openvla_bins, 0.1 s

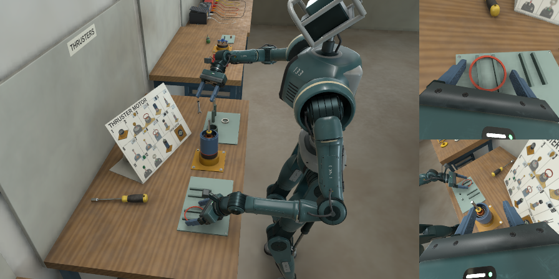R -20 -188 1409, -40 90 -20, -87 -30 39, 60. L -54 281 1222, -71 30 64, 43 -54 73, 97. Base. Camera 990, 0 -80 -60

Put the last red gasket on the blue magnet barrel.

128 128 128 128 128 128 139 128 128 128 128 128 128 218 128 128 128
